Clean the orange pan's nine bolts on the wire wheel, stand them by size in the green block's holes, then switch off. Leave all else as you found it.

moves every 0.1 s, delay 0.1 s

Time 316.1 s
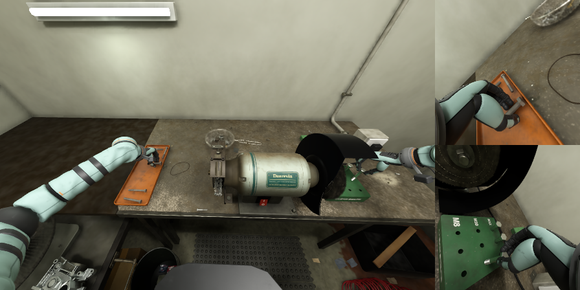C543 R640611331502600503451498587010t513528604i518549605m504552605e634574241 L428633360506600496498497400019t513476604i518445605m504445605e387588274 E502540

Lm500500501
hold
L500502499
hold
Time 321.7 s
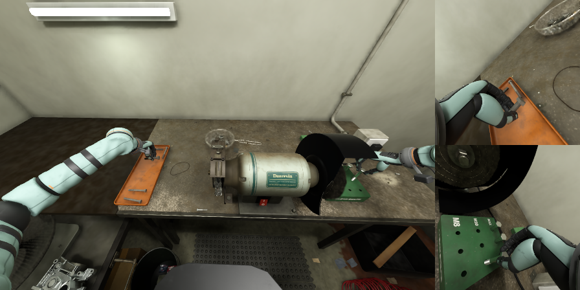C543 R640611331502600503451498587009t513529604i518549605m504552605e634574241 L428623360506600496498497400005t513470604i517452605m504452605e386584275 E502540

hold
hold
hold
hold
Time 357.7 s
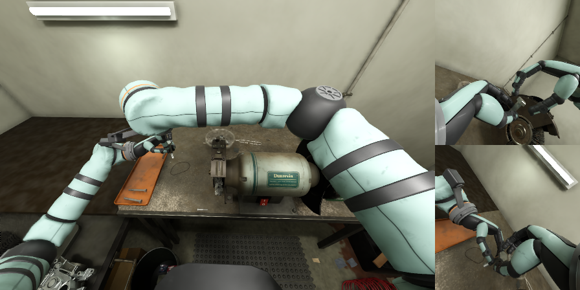C543 R464573329500600508476493597028t513519605i518559605m503559606e545536304 L463581331589498455455504411005t513470604i518453605m503453604e394606262 E502540

hold
hold
Lt500487496m501504498
hold
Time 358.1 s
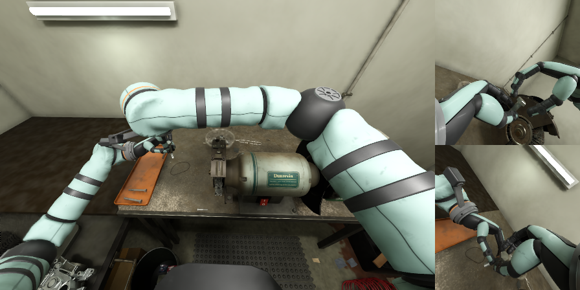C543 R463573329500600508476493597028t513519605i518559605m503559606e545537304 L463581331589498455455504411005t513470604i518453605m503453604e394606262 E502540

hold
Rt500505500i500497500m500496500
Rt500507500i500495500m500494500
Ri500495500
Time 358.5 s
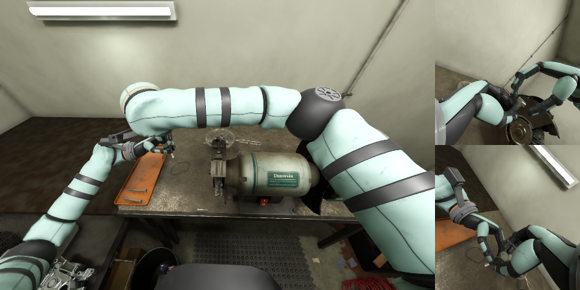C543 R463573329500600508476493597027t513519605i518559605m503559606e545537304 L463581331589498455455504411005t513470604i518453605m504452604e394606262 E502540

Rt500506500i500495500m500494500
Rt500505500i500495500m500494500
Rt500505500i500495500m500494500
Rt500502499i500499500m501498499
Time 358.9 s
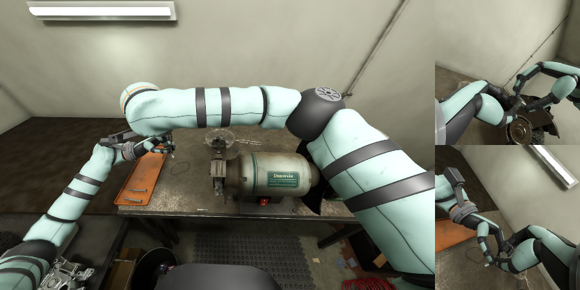C543 R463573329500600508476493597014t513526605i518553606m503552606e545537304 L463581331589498455455504411005t512470604i518453605m504452604e394607262 E502540

Rt501507497i500497498m501498498
Rt501513495i500494497m501496497
Rt501515495i500492497m500495498
Rm500494498 Lt502487495
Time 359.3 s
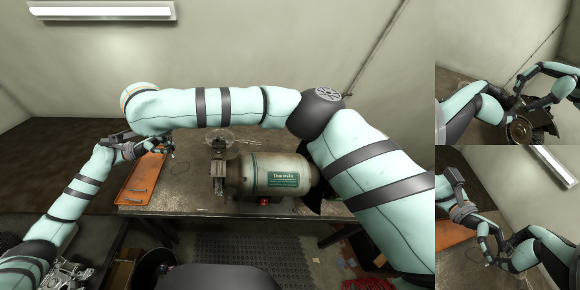C543 R463573329500600508476493597012t513527604i518552605m504552605e545537304 L463581331589498455455504411005t512470604i518453605m504452605e394607262 E502540

Rt501511497i499493498m500495498
Rt501509498i499495499
hold
hold
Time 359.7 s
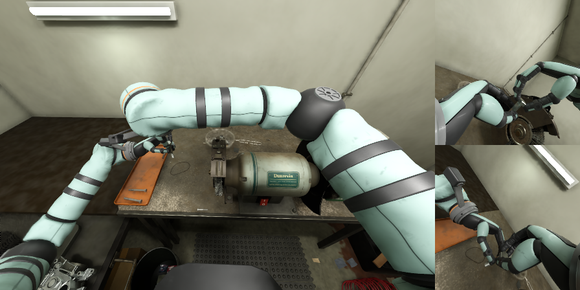C543 R463573329500600508476493597011t513528604i518551605m503552606e545537304 L463581331589498455455504411005t513470604i518453605m504452604e394606262 E502540

hold
hold
hold
hold
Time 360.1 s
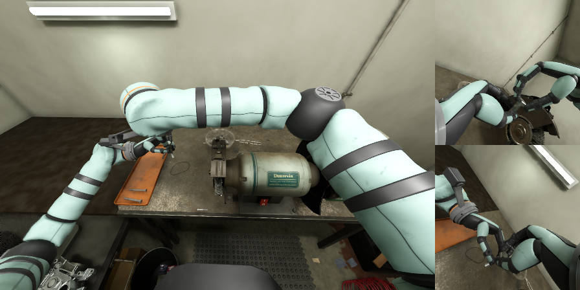C543 R463573329500600508476493597012t513528605i518551605m503552606e545537304 L463581331589498455455504411005t513470604i518453605m504452605e394606262 E502540

hold
hold
hold
hold
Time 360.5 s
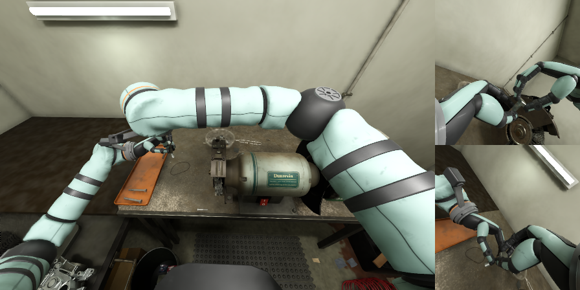C543 R463573329500600508476493597012t513528605i518551605m503552606e545537304 L463581331589498455455504411005t513470604i518453605m504452605e394606262 E502540

hold
hold
hold
hold
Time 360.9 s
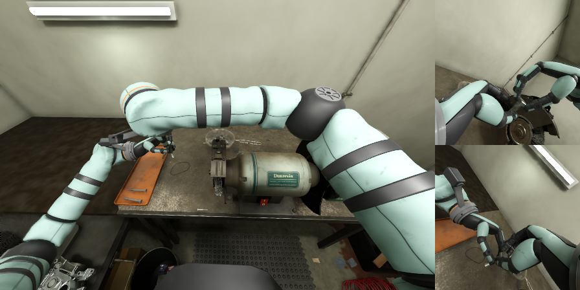C543 R463573329500600508476493597012t513528605i518551605m503552606e545537304 L463581331589498455455504411005t513470604i518453605m504452605e394606262 E502540

hold
hold
hold
hold
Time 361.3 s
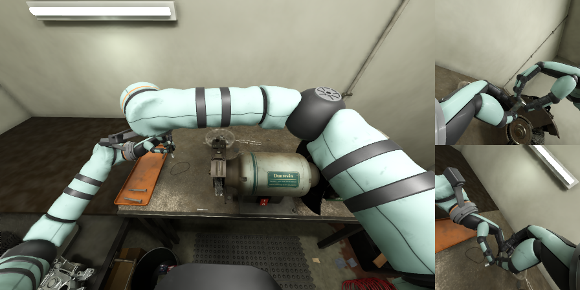C543 R463573329500600508476493597012t513528605i518551605m503552606e545537304 L463581331589498455455504411005t513470604i518453605m504452605e394606262 E502540

hold
hold
hold
hold
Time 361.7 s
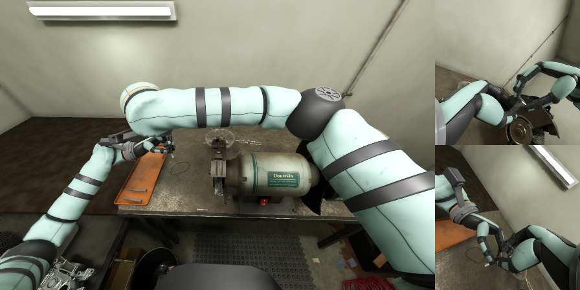C543 R463573329500600508476493597012t513528605i518551605m503552606e545537304 L463581331589498455455504411005t513470604i518453605m504452605e394606262 E502540

hold
hold
hold
hold
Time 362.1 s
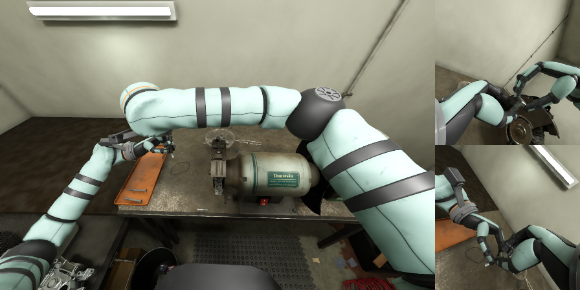C543 R463573329500600508476493597012t513528605i518551605m503552606e545537304 L463581331589498455455504411005t513470604i518453605m504452605e394606262 E502540

hold
Lt502489496i500506498
Lt501495499i500502499m500502499
Lt500501500i500499500m500499500
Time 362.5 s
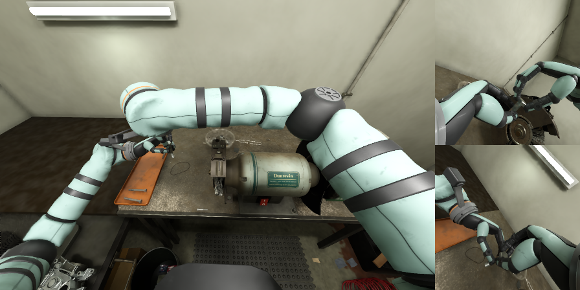C543 R463573329500600508476493597012t513528605i518551605m503552606e545537304 L463581331589498455455504411005t513470604i518453605m504452605e394606262 E502540

Lt500501500
Lt500502500i500498500m500498500
Lt500502500i500498500m500498500
Lt500504500i500495500m500495500
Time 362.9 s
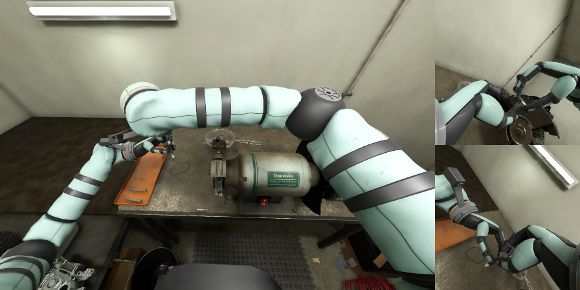C543 R463573329500600508476493597011t513528605i518551605m503552606e545537304 L463581331589498455455504411009t513472604i518451605m504450605e394606262 E502540

Lt500506500i500493500m500493500
hold
Lt500504500i500496500
Li500498500
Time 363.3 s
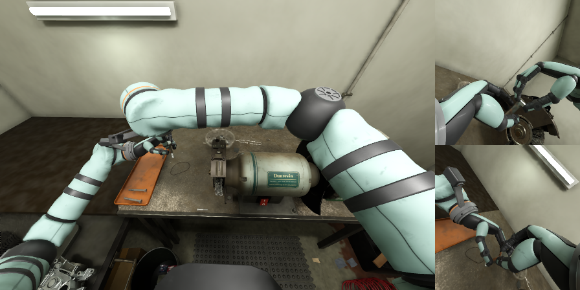C543 R463573329500600508476493597010t514528605i518550605m503552605e545537304 L463581331589498455455504411020t513477604i518445605m504444605e394606262 E502540

Lm500499500
Rt499509497m501494498
hold
hold
